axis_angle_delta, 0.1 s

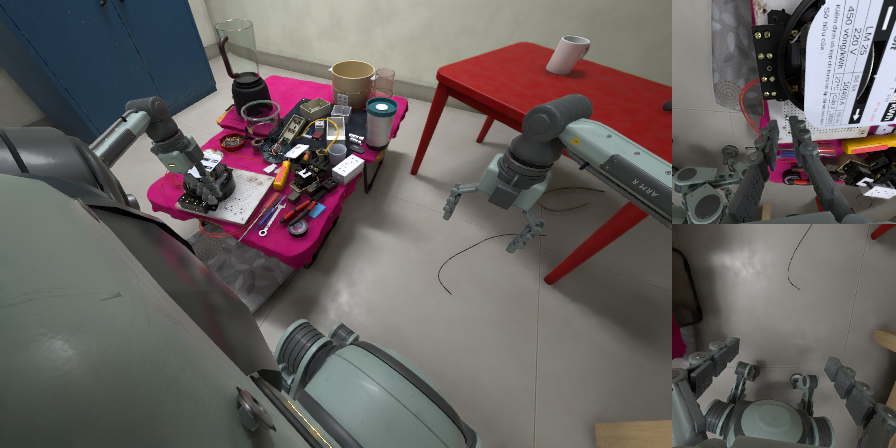R 555 29 178, 0 0 -100, 0 -100 0, 116. L 314 643 82, 11 -18 -98, 86 51 0, 17. Camera 127 48 604, 48 39 -78, 63 -78 0

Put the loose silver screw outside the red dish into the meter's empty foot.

right position: 0.0 0.0 0.0
left position: 0.3 -0.1 -1.3; rotation: 0.23 -0.90 0.37 0.1
